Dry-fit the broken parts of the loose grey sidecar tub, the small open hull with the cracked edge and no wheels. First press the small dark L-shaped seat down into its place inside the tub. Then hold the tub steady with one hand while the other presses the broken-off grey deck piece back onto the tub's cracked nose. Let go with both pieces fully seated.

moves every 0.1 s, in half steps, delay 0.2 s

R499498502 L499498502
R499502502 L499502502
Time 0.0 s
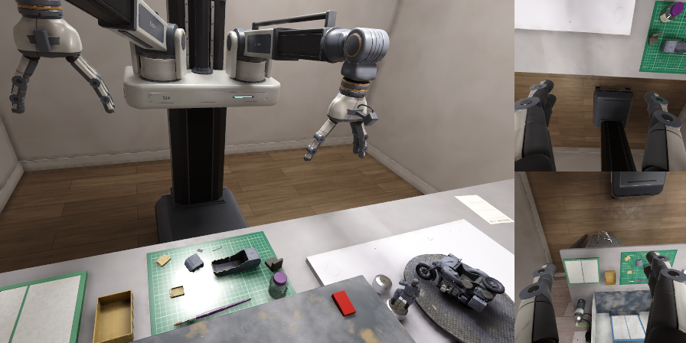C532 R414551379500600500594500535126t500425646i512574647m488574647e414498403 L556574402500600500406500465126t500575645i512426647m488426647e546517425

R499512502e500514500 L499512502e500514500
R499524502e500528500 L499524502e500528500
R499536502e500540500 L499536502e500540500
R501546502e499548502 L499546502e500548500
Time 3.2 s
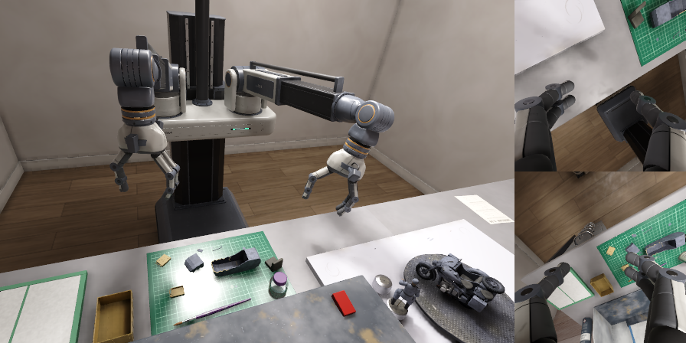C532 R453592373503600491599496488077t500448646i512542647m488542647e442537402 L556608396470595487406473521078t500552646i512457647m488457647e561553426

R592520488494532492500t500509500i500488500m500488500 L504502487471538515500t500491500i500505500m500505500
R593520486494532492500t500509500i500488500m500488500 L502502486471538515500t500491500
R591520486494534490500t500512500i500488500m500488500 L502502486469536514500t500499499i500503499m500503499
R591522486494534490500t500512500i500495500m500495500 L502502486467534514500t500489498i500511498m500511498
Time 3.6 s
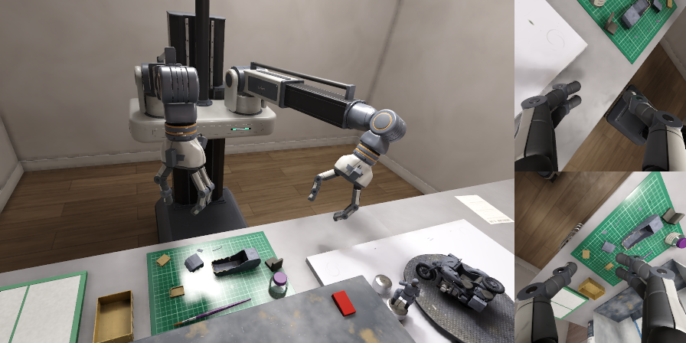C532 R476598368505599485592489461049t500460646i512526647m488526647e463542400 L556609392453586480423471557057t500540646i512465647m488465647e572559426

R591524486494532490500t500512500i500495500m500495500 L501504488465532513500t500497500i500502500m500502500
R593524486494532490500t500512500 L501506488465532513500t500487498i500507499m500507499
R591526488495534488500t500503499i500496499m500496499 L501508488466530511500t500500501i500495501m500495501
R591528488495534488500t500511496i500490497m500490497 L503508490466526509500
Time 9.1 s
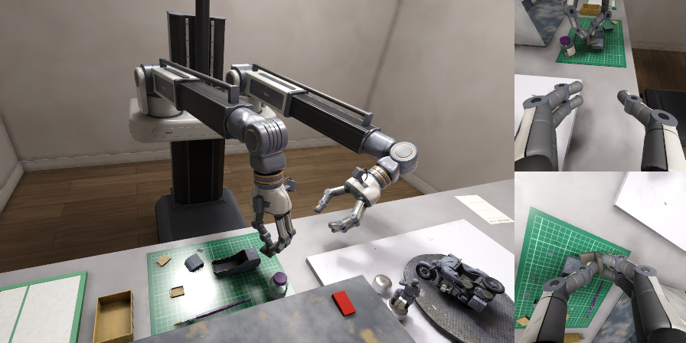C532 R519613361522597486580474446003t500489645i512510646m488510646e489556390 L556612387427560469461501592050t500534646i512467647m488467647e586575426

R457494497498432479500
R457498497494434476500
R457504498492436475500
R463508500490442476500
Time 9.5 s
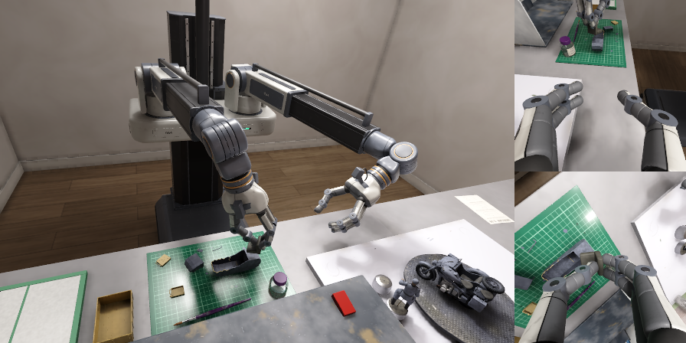C532 R511611361537593499592464485003t500489645i512510646m488510646e477556384 L556612387427560469461501592050t500534646i512467647m488467647e586575426

R469510500489452478500
R479514500494470486500
R487516501497486495500
R494510500
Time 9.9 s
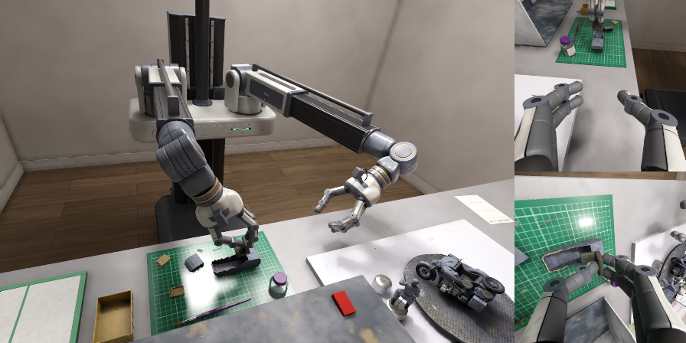C532 R503614360551585512580447529003t500489645i512510646m488510646e462563377 L556612387427560469461501592050t500534646i512467647m488467647e586575426

R496502501
hold
hold
hold
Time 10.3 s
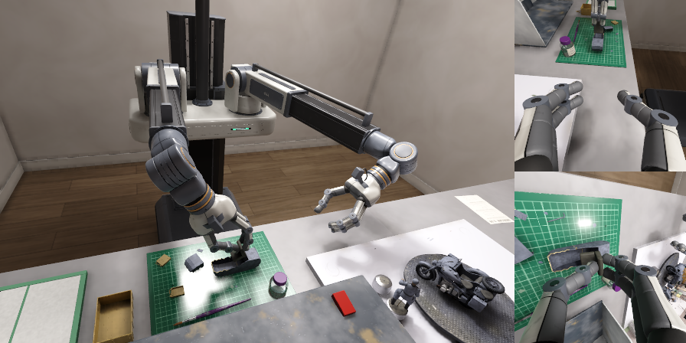C532 R502616360552585513579447532003t500489645i512510646m488510646e461565376 L556612387427560469461501592050t500534646i512467647m488467647e586575426

R499498502501500498500
hold
hold
hold
R499504502
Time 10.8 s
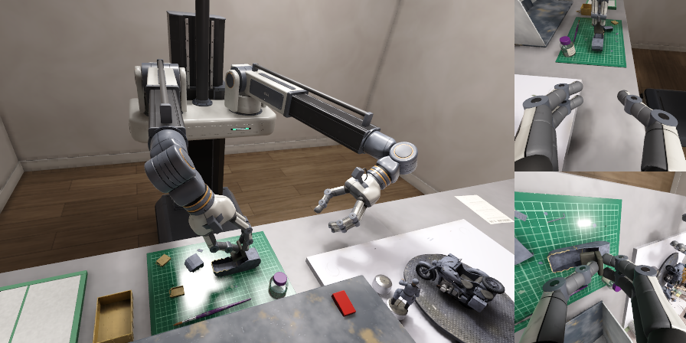C532 R502616360552584514578446531003t500489645i512510646m488510646e461565376 L556612387427560469461501592050t500534646i512467647m488467647e586575426

R499512502499502498500
R498516501499504498500
R498518501501504498500
R499518502
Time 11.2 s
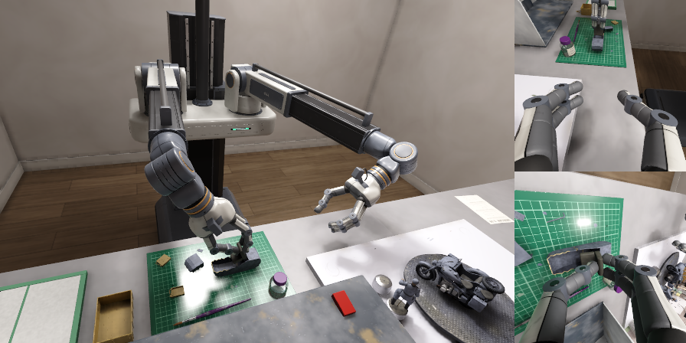C532 R502619360553584512578446531003t500489645i512510646m488510646e460567377 L556612387427560469461501592050t500534646i512467647m488467647e586575426

R499516502
R499512502
R499508502
R499504502
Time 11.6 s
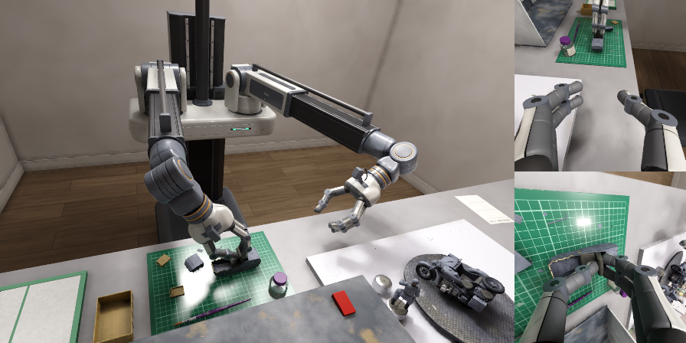C532 R502623361554583512578445530003t500489645i512510646m488510646e460571377 L556612387427560469461501592050t500534646i512467647m488467647e586575426

R499502502t500509496i500493497m500493497
Rt500503499i500498499m500498499
Rt500499500i500501500m500501500
Rt500498500i500502500m500502500
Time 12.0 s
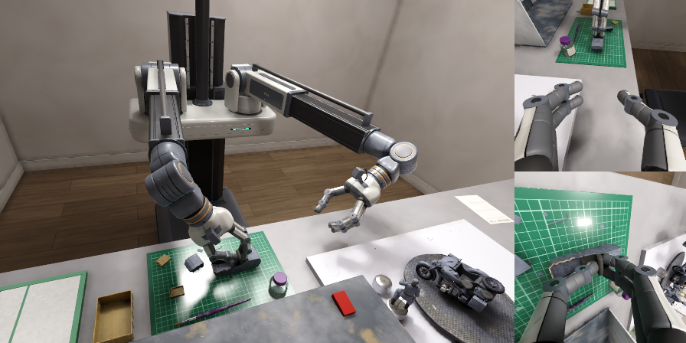C532 R502624361554583512578445530004t500489645i512510646m488510646e460572377 L556612387427560469461501592050t500534646i512467647m488467647e586575426

Rt500497500i500503500m500503500
hold
hold
Rt500499500
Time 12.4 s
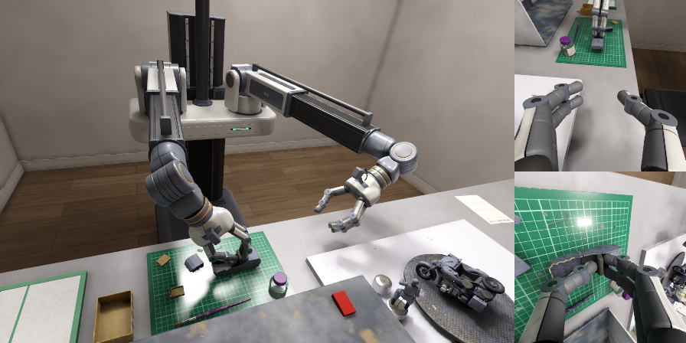C532 R502624361554583512578445530010t500486646i512513646m488513646e460572377 L556612387427560469461501592050t500534646i512467647m488467647e586575426

Rt500496500i500504500m500504500
Rt500488500i500512500m500512500
R503496503t500486500i500515500m500515500
R507494504m500511500
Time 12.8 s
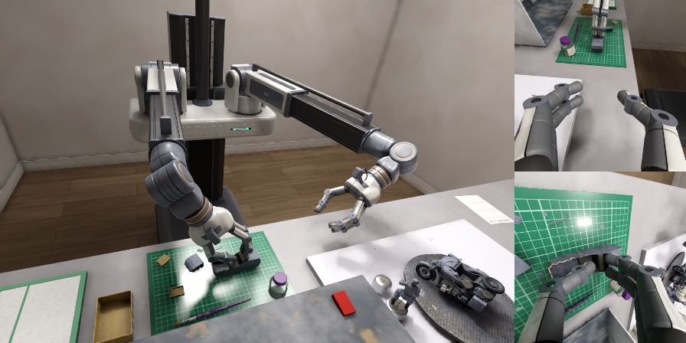C532 R502624361554583512578445530020t500481646i512518646m488518646e460572377 L556612387427560469461501592050t500534646i512467647m488467647e586575426

R511494505i500506500
R511494505
R511494507t500499500
R511494507
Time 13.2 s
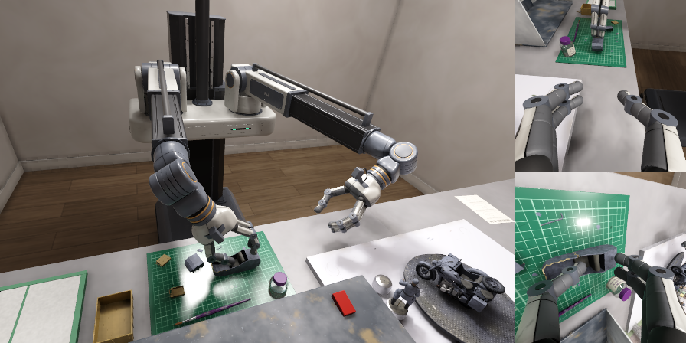C532 R504623361554583512578445530040t500471646i512529647m488528647e462572378 L556612387427560469461501592050t500534646i512467647m488467647e586575426

R511494507
R509494505
R507496504
R505498504
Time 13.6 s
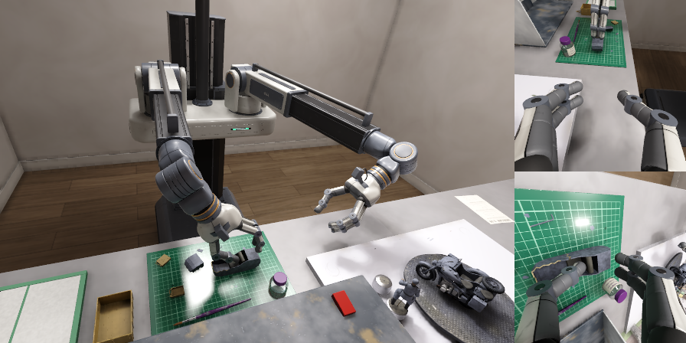C532 R506623362554583512578445530041t500470646i512529647m488529647e464571379 L556612387427560469461501592050t500534646i512467647m488467647e586575426

R501502502
R498504501
R498504501
R499504502
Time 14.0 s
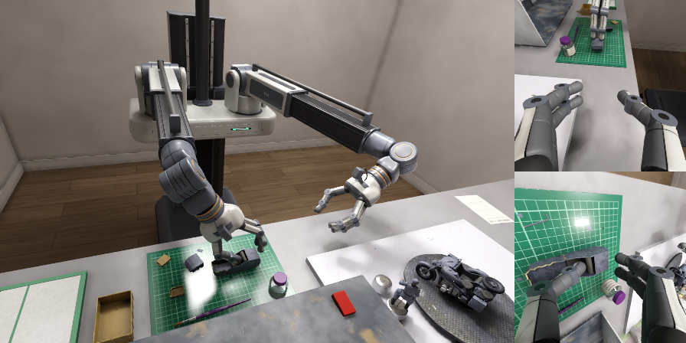C532 R507623363554583512578445530041t500470646i512529647m488529647e465572379 L556612387427560469461501592050t500534646i512467647m488467647e586575426

R499502502
R499502502
R499504502t500498500
hold
Rt500496501
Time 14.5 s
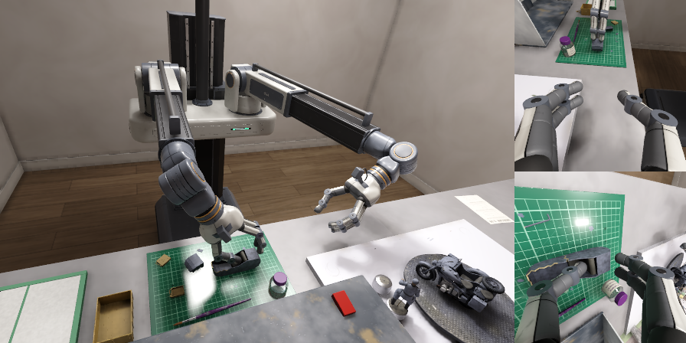C532 R507624362554583512578445530039t500472645i512529647m488529647e465572379 L556612387427560469461501592050t500534646i512467647m488467647e586575426

hold
Rt500495501
Rt500494501
R501498502
R499496502t500494502
R499494502t500494502
R499488502
R498474501t500495501
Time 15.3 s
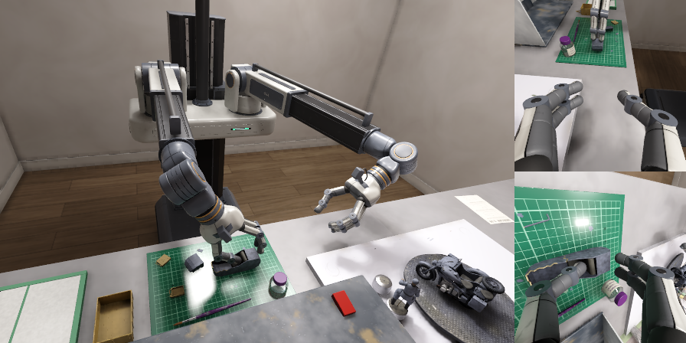C532 R507624363554583512578445530041t500471645i512529647m488529647e465572379 L556612387427560469461501592050t500534646i512467647m488467647e586575426

R496460501500502500500t500497500i500502500m500502500
R484458500506514508500t500501499
R469462498514528516500t500502499m500502500
R461474498518540524500
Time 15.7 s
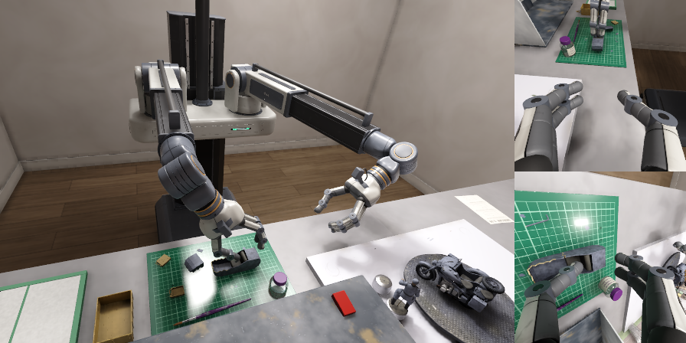C532 R506618362553584512579446528047t500465646i512530647m488529647e464566379 L556612387427560469461501592050t500534646i512467647m488467647e586575426

R457484497521548529500
R455492498521552531500
R453494497518554532500
R453498497516554531500
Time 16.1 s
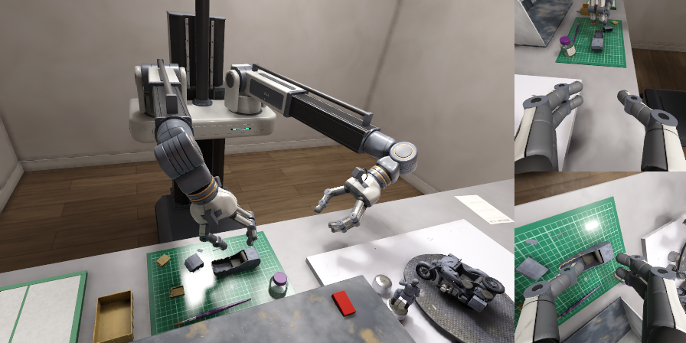C532 R497614362540591510592460494046t500467645i512531647m488531647e464559380 L556612387427560469461501592050t500534646i512467647m488467647e586575426

R455502496514556531500
R455504496510556530500
R457506498507556529500
R461510498503550526500
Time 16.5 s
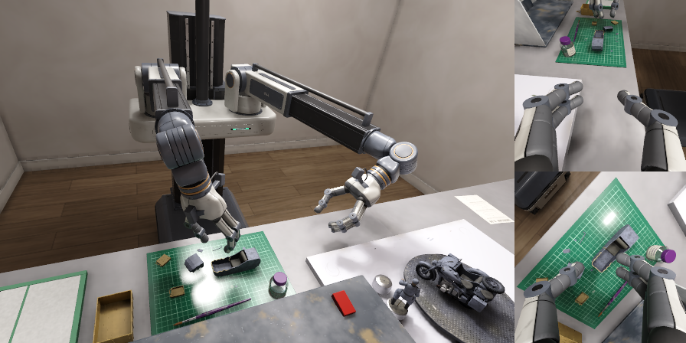C532 R487614360522597508587484452046t500467645i512531647m488531647e465557380 L556612387427560469461501592050t500534646i512467647m488467647e586575426

R469512498502540521500
R478514498501524513500
R485514500
R491508502499502502500
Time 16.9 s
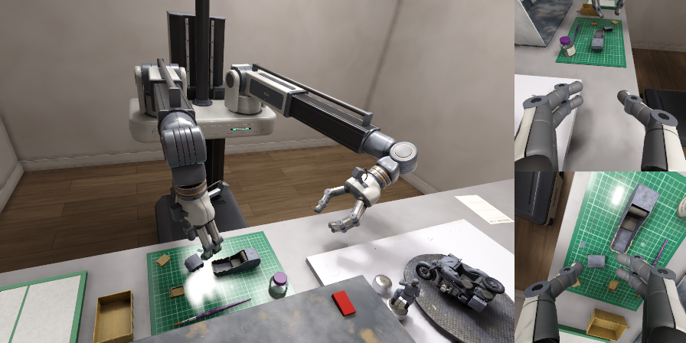C532 R479617360507600506567500426046t500467645i512531647m488531647e465558380 L556612387427560469461501592050t500534646i512467647m488467647e586575426

R496502501
hold
hold
hold
